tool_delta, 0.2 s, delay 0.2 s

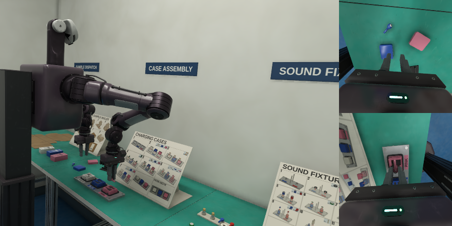R -244 463 1077, 0 100 0, -65 1 -76, 14. L -498 464 1401, 0 100 0, 66 0 75, 25. Base. Camera 550, 1 12 99, 100 -8 0

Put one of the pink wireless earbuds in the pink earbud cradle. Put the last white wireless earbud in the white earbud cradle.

R500491502499500500498 L500508503501500500500 B503500500
